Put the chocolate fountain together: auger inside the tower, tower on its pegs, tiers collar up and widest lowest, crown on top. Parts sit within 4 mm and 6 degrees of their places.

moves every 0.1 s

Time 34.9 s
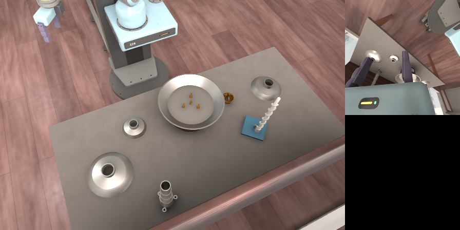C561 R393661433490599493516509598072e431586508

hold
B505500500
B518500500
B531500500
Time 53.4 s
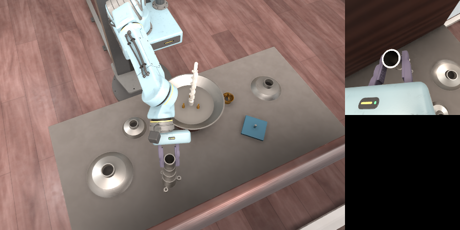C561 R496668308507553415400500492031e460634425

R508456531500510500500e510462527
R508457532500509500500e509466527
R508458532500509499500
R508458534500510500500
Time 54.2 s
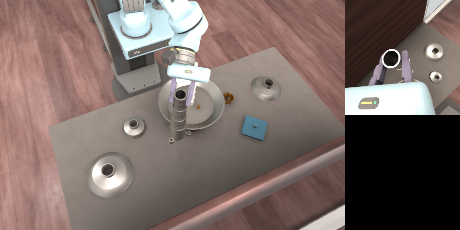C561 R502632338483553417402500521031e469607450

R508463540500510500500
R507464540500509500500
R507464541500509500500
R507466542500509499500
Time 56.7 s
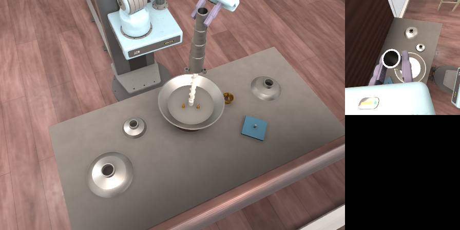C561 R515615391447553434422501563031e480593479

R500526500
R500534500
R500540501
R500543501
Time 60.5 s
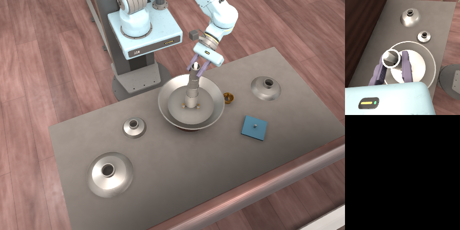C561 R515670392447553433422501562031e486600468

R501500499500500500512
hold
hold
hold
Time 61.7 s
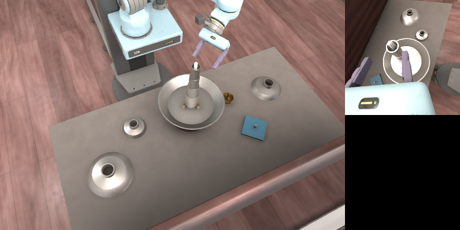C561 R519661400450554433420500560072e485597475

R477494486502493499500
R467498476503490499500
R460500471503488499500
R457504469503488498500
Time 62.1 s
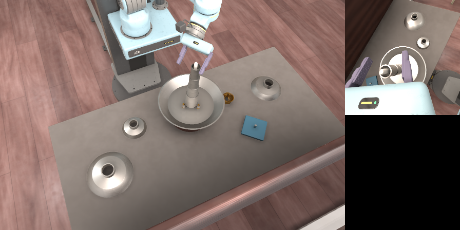C561 R504660389461557428412499547072e474593477

R457507468503489498500
R458512469503489499500
R459517470503490499500
R461522471503491499500
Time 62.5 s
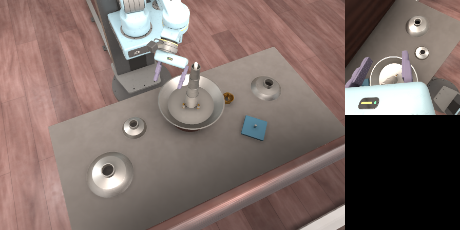C561 R486666375474562426405499532072e465592474

R463527473502492499500e483507479
R464530474501493499500
R464533474501493499500
R467534475502493499500
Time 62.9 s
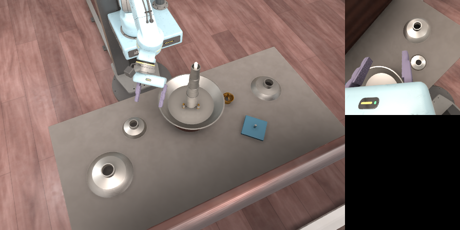C561 R470680363483564425402499522072e458596464

R466535475502494499500
R466534475501494500500
R466534476501493500500
R466533476501494499500
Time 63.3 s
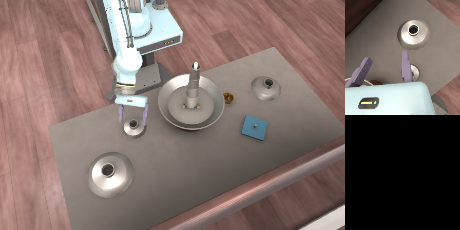C561 R455696352490566426401499512072e449604451

R466533475501494499500
R467534475502493499500
R467534475502494499500
R468534475501494500500
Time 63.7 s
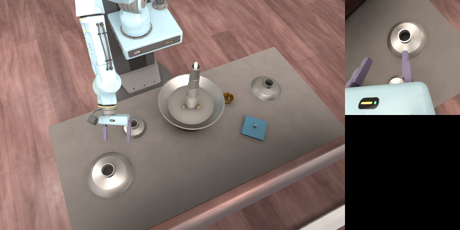C561 R440711341497568427400500503072e433617439

R469535475501494500500
R475533478501495499500e468538482
R486529482e478533485
R494520487500499500500e489523489
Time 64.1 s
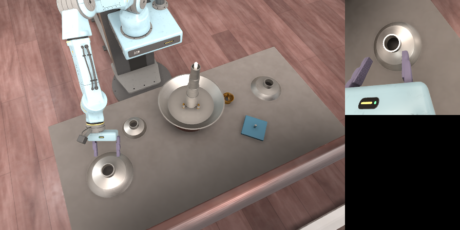C561 R431725332502569428400501498072e420633430

R499511493e496512494
R499504498e499504498
hold
hold
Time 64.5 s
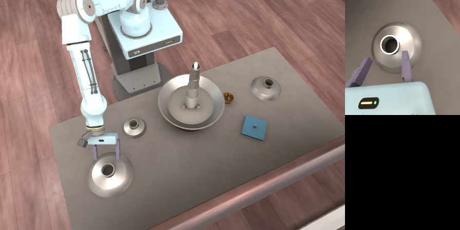C561 R431727331502569428400500497072e420637429

hold
hold
R501504496
R502508492
R504515486
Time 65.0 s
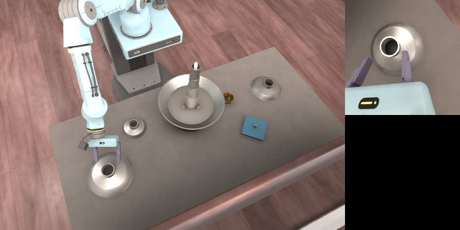C561 R432729329502569428400500497072e420638427

R504518482
R505518484501500500500
R504512488501500500487
R503507492
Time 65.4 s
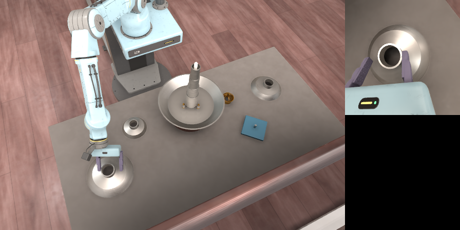C561 R434736322502570429400500497068e426646422

R501505496
hold
R500499499
R500499499500500500480
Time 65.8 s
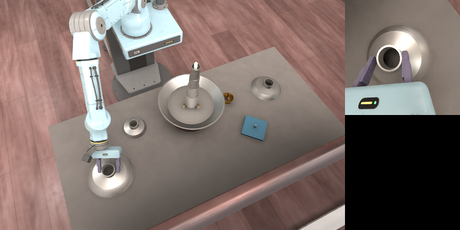C561 R434736322502570429400500497057e427648421

R500500500
hold
hold
hold
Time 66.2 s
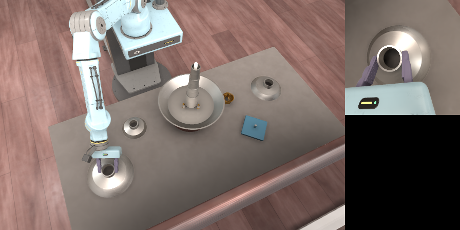C561 R434736322502570429400500497051e427648421

hold
R500494500
R500487500
R503473503
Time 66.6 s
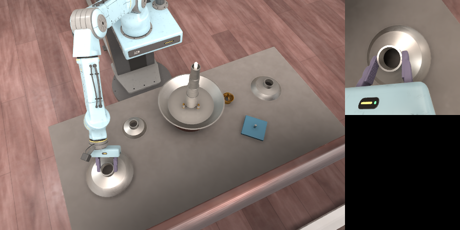C561 R434733322502570429400500497051e428645421

R507464507499499500500
R514457514499498500500
R519457520500497500500
R523457523501496499500
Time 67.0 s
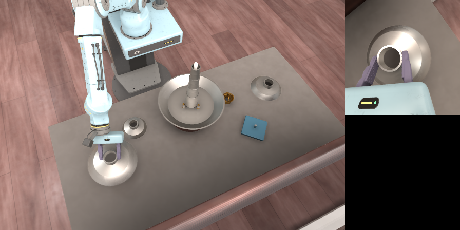C561 R441714329505570428400500493051e433630429

R524457523500496499500
R524457524500497500500
R523458524500497500500
R524457523500496500500
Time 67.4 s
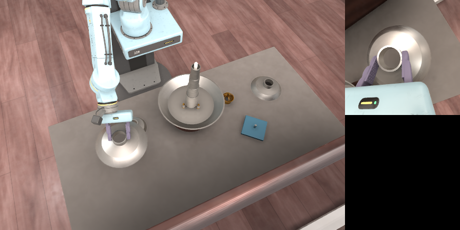C561 R451695339509569429401501488051e441613441

R523457523500496500500
R524458524500497500500
R524458524500497500500
R524457523500496500500e522478534
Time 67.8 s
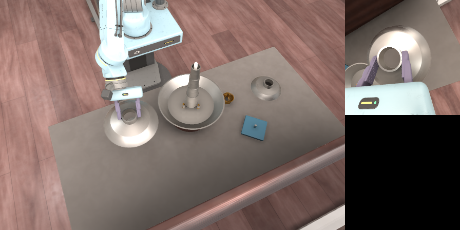C561 R461676350513569429402500482051e453601455

R524457523500496500500
R523458523500497500500
R525458524500496500500
R526460524500496500500
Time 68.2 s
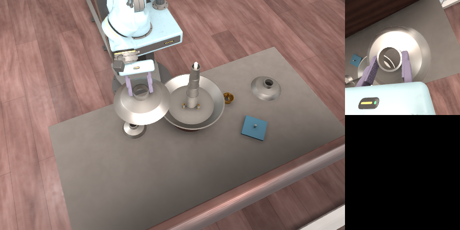C561 R472658361517570430403500477051e461593471

R528462525500496499500
R534466526500496499500
R537473526500496500500
R542482526500496500500
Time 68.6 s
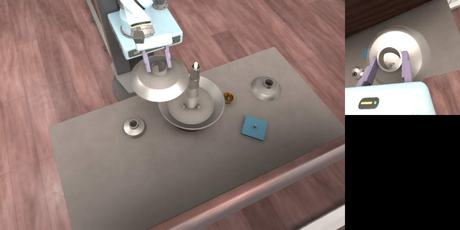C561 R487644372521570431404500471051e464588485

R544489526500496500500
R539495522500497500500
R531499517500498499500
R528501514500498499500
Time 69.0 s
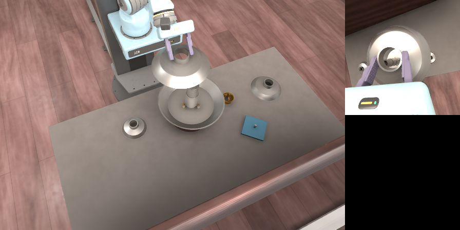C561 R502643382524569432406501467051e466587492

R529503515500498500500
R531505516500497500500
R526512513
R515522508e519503503
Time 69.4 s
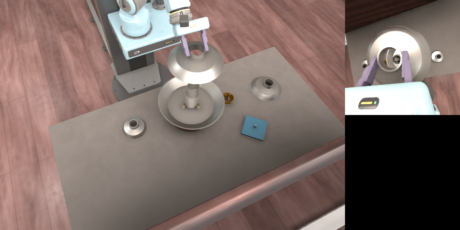C561 R514647388526569433407500464051e471587495

R507528504e518504499
R502528502e512504495
R499522500e507503494
R499513500e505502496
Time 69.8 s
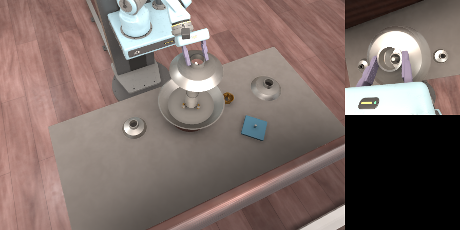C561 R515658388526569433407501464051e477589493

R500505500
R500501500
hold
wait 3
R499503501
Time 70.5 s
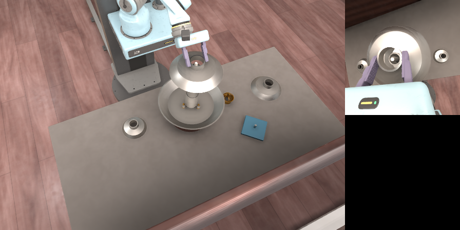C561 R515658388526569433407501464051e478589493

R498508501
R499515501
R500521501e504503492
R500526500
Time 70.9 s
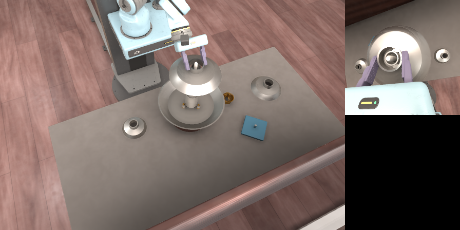C561 R515665389526569433407501464051e478589491

R500529500
R499529500
R500526501500500501500
R499524501
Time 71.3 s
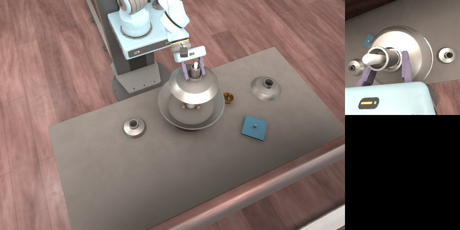C561 R515677389526569433407500464051e476591482

R500522501e487505478
R500517500e488504481
R501512500e493504487
R501510501e496504490
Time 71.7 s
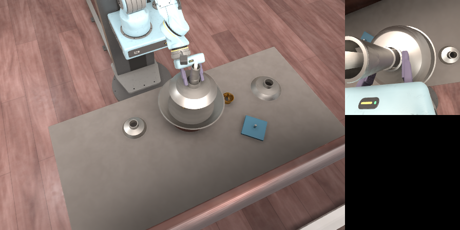C561 R515685389526570433407500464051e472593474

R500508500e498503493
R500505500e499502496
Re500501498
hold
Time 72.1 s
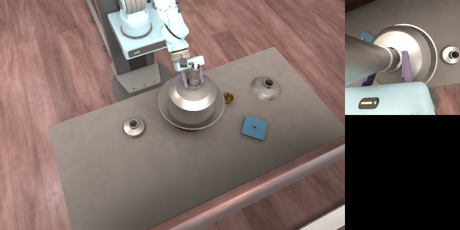C561 R515688389526570433407500464051e471594472

hold
hold
R500506501
R500512501
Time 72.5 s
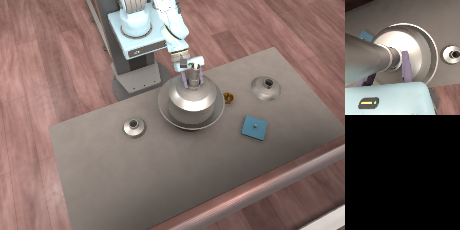C561 R515690389526570433407500464051e471594471

R500520500
R501524500
R500520500
R500512500e494507486
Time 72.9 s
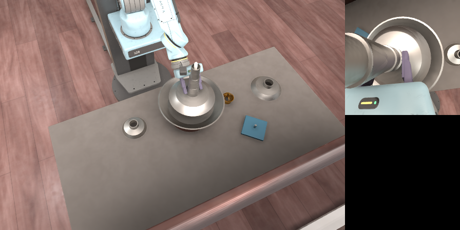C561 R515699389526570433407500464051e471598464

R500506500
R499505500
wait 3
R500500500500500500500
hold
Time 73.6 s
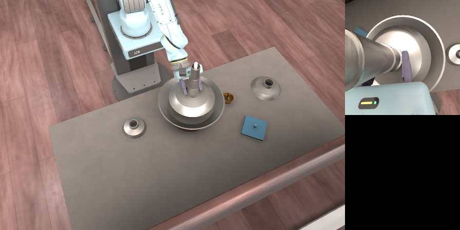C561 R515700389526570433407501464051e469599461

hold
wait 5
R500500500500500500512
hold
hold
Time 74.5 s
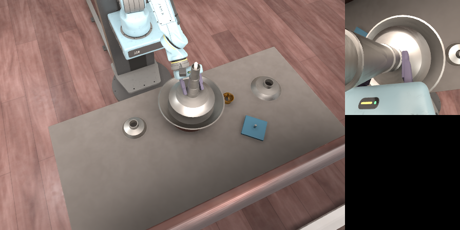C561 R515700389526570433407501464063e469599461

hold
R499499501500500500505
R497498504
R494495510
